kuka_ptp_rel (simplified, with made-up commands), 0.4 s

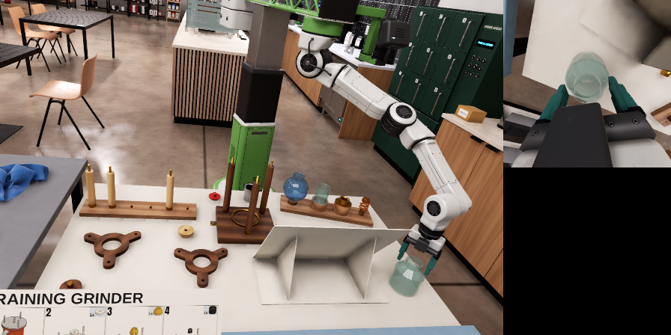R joints -37 75 121 38 -106 -59 65, 918 158 110, 0 0 -100, -91 -42 0, 78. Torso joints 530. Base. Camera 1431 -754 818, -79 41 -47, 38 91 15

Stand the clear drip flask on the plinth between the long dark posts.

PTP_REL {A1 0.10, A2 -0.14, A3 -0.12, A4 -0.33, A5 0.00, A6 -0.09, A7 0.23}
GRIP(24.7)
